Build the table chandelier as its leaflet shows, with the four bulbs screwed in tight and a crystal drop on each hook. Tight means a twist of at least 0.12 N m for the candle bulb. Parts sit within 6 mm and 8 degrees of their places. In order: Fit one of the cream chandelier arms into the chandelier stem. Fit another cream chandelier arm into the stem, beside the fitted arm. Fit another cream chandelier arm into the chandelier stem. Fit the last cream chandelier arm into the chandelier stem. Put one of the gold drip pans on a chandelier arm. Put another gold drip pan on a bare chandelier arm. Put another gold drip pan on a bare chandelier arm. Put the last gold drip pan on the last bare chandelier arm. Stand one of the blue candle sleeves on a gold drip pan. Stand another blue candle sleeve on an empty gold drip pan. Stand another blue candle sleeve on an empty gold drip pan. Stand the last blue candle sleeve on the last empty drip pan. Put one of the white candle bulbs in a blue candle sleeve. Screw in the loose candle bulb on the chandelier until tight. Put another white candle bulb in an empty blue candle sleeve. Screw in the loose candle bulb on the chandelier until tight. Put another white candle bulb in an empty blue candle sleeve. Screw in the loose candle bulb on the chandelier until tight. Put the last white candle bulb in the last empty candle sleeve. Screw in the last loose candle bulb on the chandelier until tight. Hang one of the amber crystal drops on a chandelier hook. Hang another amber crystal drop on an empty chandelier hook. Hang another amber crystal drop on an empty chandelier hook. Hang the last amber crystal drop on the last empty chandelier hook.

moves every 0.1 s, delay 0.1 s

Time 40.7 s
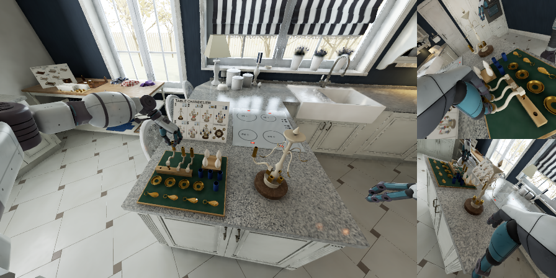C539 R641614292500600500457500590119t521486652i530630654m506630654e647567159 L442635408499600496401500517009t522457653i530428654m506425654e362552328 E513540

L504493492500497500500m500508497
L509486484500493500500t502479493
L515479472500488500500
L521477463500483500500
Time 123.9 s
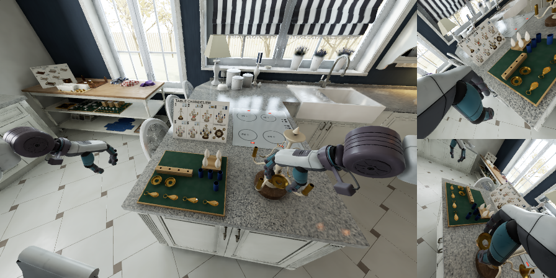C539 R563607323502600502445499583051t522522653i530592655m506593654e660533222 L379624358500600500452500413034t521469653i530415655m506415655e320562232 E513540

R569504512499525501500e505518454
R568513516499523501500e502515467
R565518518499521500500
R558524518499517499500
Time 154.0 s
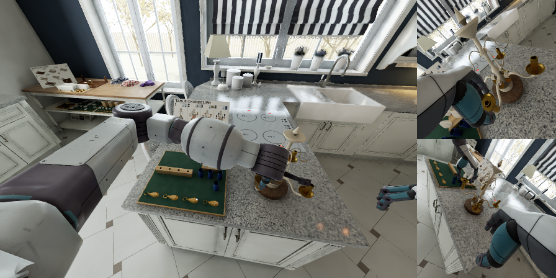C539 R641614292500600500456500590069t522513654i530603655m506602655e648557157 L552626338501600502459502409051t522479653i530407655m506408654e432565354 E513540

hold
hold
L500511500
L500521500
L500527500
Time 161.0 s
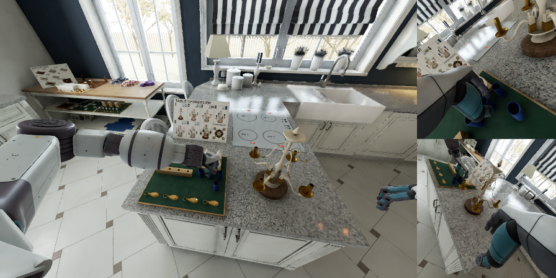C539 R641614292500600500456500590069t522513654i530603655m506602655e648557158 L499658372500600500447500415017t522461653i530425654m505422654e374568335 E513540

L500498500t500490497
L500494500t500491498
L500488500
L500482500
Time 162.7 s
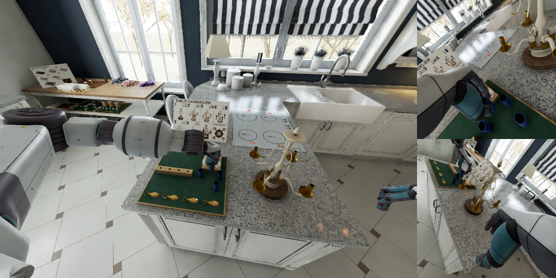C539 R641613292500600500456500590069t522513654i530603655m506602655e648557157 L503638373500600499444499417018t521462653i530425654m506422654e377557339 E513540

L550469519499506501500t500490497e543481525
L558467522499507500500t500489497e550481526
L560471521500507500500t500490497e552486525
L561472522501507499500e553487522
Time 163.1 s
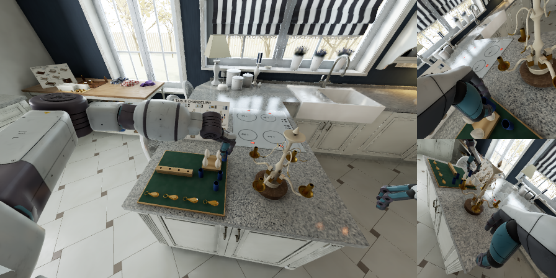C539 R641614292500600500456500590069t522513654i530603655m506602655e648557158 L524626380499600498437497422018t521462653i530425654m506422655e397551349 E513540

L559473522502506499500t500489497i500506498m500506498e553488518
L555476521502505499500t501487496i500507498e550490514
L550480518501504499500t501486496i500508498m500507498e545492510
L539487514501503499500e536496507
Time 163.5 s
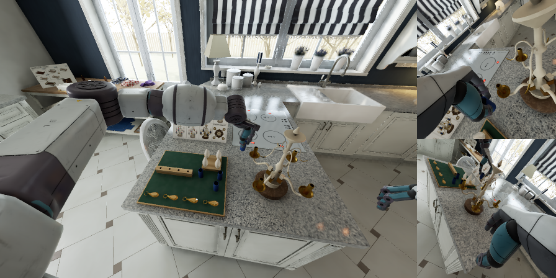C539 R641614292500600500456500590069t522513654i530603655m506602655e648557158 L548615388499600499431499428017t521461653i530425654m505422655e418546354 E513540

L529491511e526498505
L515496506e514500502
L505499502t500489497i500506498
Lt500491498i500505498m501506498
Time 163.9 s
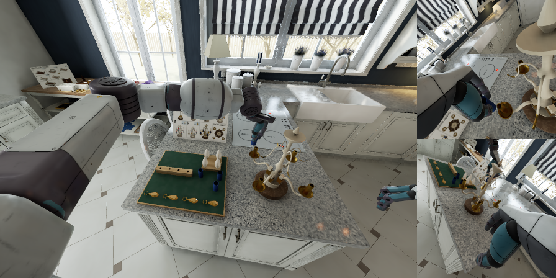C539 R641614292500600500456500590069t522513654i530603655m506602655e647557157 L558612391499600500430499429017t522461653i530425654m505423655e425545355 E513540

hold
hold
Li499504499
hold
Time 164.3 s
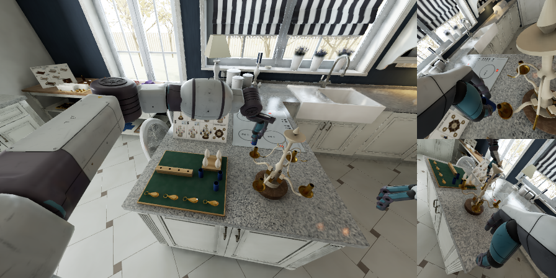C539 R641614292500600500456500590069t522513654i530603655m506602655e648557158 L558612392500600500430500429018t521462653i530425654m506423655e425545355 E513540

hold
hold
L503502495
L507504490500500499500
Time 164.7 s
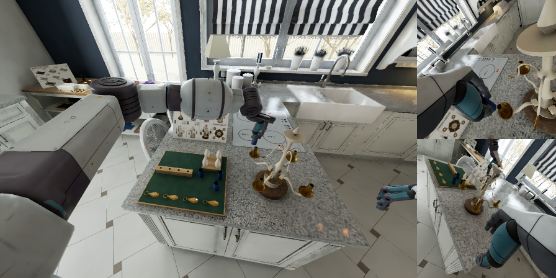C539 R641614292500600500456500590069t522513654i530603655m506602655e648557158 L558612391500600500430500429018t521462653i530425654m506423655e426546355 E513540

L508506489
L506507492
L503508496
L501508498
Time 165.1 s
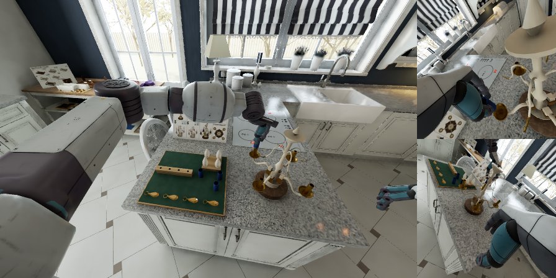C539 R641614292500600500456500590069t522513654i530603655m506602655e648557158 L560615388501600500430501429018t521462653i530425654m506423655e427548356 E513540

L500507500
L501506500
L501504500
hold
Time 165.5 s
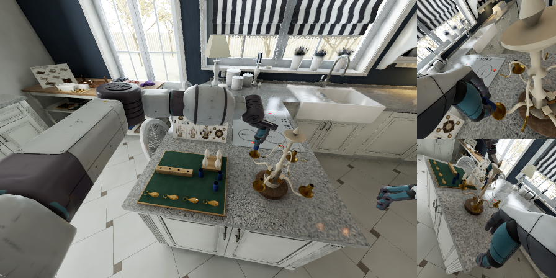C539 R641614292500600500456500590069t522513654i530603655m506602655e648557158 L561617388501600500430501429018t521462653i530425654m506423655e427549356 E513540

hold
L500510499
L500519499e501508500
L500525499t501489497i500505498e502511500
L500522501t501490498i500505499e501510500
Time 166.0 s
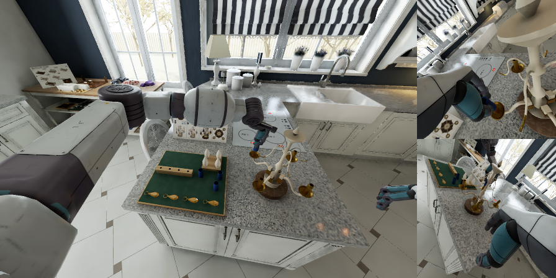C539 R641614292500600500456500590069t522513654i530603655m506602655e648557158 L561622387501600500430501429018t521462653i530425654m506423655e428552356 E513540

L501519500e501510499
L500515500e501508500
L500507500
hold
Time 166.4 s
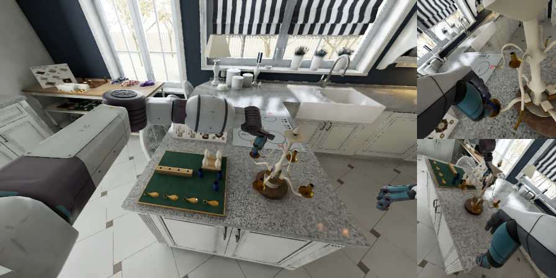C539 R641614292500600500456500590069t522513654i530603655m506602655e648557157 L561629387501600500430500429018t522462653i530425655m506423655e428555355 E513540

hold
hold
hold
Lt500495499i500502499m500503499
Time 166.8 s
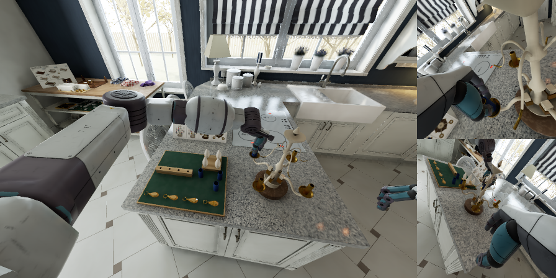C539 R641614292500600500456500590069t522513654i530603655m506602655e648557157 L561629387501600500430501429018t522462653i530425655m506423655e428555355 E513540

Lt500501500i500501500m500501500
Li500499500m500499500
Li500499500
Lt500500499i500498500m500498500
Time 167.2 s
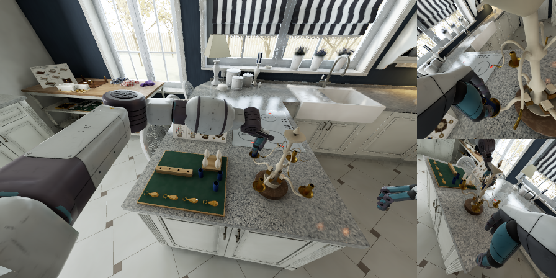C539 R641613292500600500456500590069t522513654i530603655m506602655e648557157 L561629387501600500430501429021t522464654i531424655m506421655e428555355 E513540

Lt500501500
Lt500505500i500494500m500495500
Lt500508500i500491500m500492499
Lt500508500i499490500m500492499
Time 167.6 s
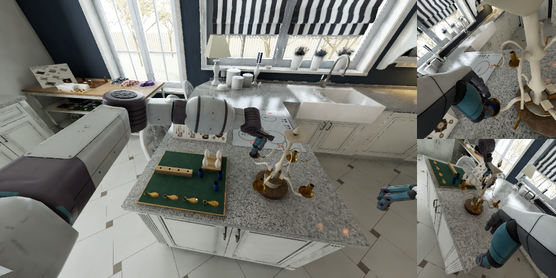C539 R641613292500600500456500590069t522513654i530603655m506602655e648557157 L561629387501600500430501429030t522468653i531418655m505417655e428555355 E513540

Lt500505500
Lt500502500
hold
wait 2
L500490500
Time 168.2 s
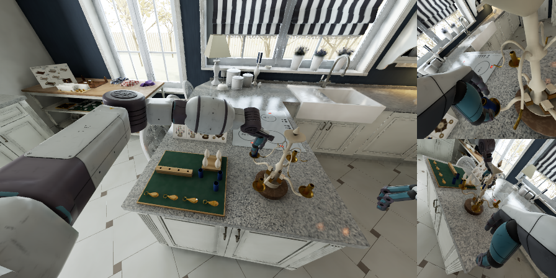C539 R641613292500600500456500590069t522513653i530603655m506602655e648557157 L561629387501600500430501429040t522473653i530412655m505412654e428555355 E513540

L500480500
L498475500501499500500
L494479499500498500500
L484480498500494500500e486487499
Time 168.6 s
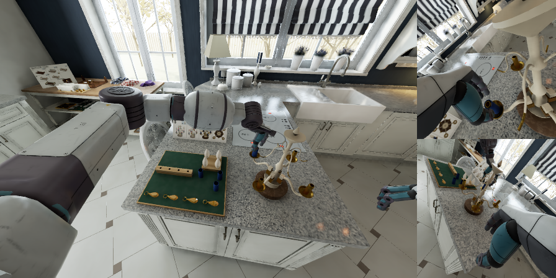C539 R641614292500600500456500590069t522513654i530603655m506602655e648557157 L560621387501600501431501428040t522473653i530412655m505412654e427551355 E513540

L472480497500489500500e478486497
L458480495500482500500e468487495
L448482492500475500500e464490493
L440490489500469500500e463494492
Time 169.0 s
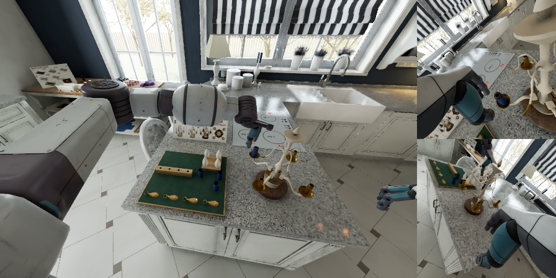C539 R641614292500600500456500590069t522513654i530603655m506602655e648557157 L545613386502600501449502414041t522473653i530412655m505411654e415546354 E513540

L437499486500465500500e466499491
L437510484499463500500e472506492
L438518483499462501500e478510493
L440527483498462502500e483515494
